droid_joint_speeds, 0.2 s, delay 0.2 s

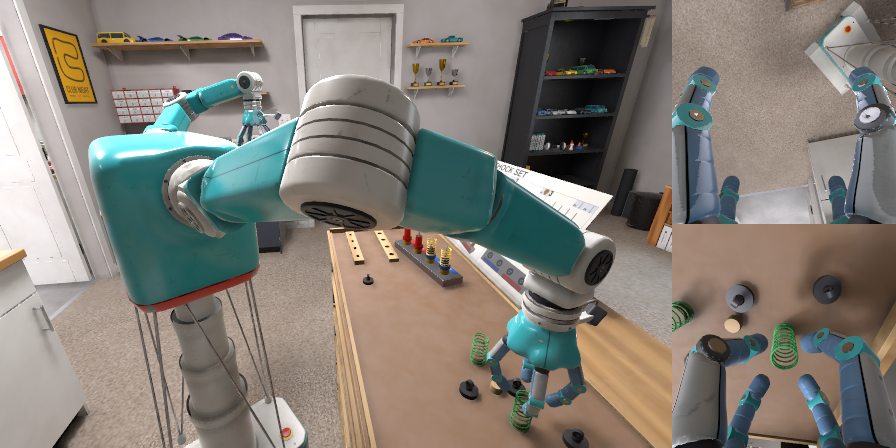R joints 23 110 -54 89 -66 61 -39, 293 -670 940, -1 0 -100, -90 -43 1, 42, tips 0 -27 123, 28 0 123, 0 28 123, -27 0 123. L joints 96 86 -65 114 -63 103 -37, 368 329 1179, -1 0 -100, 0 -100 0, 126, tips 0 73 123, 73 0 123, 0 -73 123, -73 0 123. Torso joints 471. Base. Camera -101 -763 1327, 55 74 -37, 79 -61 -4

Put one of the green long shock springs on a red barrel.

[-0.01, 0.00, -0.01, 0.01, 0.00, -0.02, 0.00, 0.67, 0.000, 0.000, 0.000, 0.000, 0.000, 0.000, 0.000, 0.000, 0.000, 0.000, 0.000, 0.000, 0.00, 0.00, 0.00, 0.00, 0.00, 0.00, 0.00, 0.00, 0.000, 0.000, 0.000, 0.000, 0.000, 0.000, 0.000, 0.000, 0.000, 0.000, 0.000, 0.000, 0.000, 0.000, 0.000, 0.00]
